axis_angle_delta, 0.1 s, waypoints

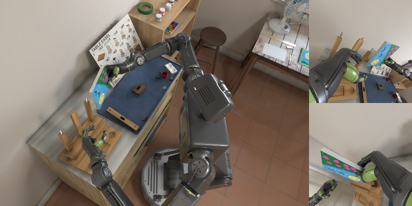R 496 -226 310, 28 96 -8, 96 -29 -5, 8, tips 16 33 125, 25 56 126, 8 57 125, -10 43 56, -22 42 51. L 494 49 304, -25 -92 -29, -96 28 -6, 43, tips 15 -18 124, 23 -76 125, 6 -76 125, -10 -40 66, -22 -39 59. Base. Camera 323 503 1276, -7 -54 -84, -100 -2 10

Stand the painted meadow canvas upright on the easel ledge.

right position: -0.8 5.0 0.0; rotation: 0.95 -0.31 0.06 8.0; gripper: 0.0; thumb: 0.9 4.5 -2.6; index: -0.8 -2.7 -1.5; middle: -0.4 -1.9 -1.1; ring: 0.0 -0.1 0.1; little: 0.1 -0.1 0.1
left position: 1.3 1.9 1.6; rotation: -0.68 0.58 0.44 6.1; gripper: 4.4; thumb: 0.0 0.1 0.0; index: 0.1 0.0 0.0; middle: 0.0 0.1 0.0; ring: 0.1 0.0 0.0; little: 0.0 0.0 0.0
base: 0.0 0.0 0.0
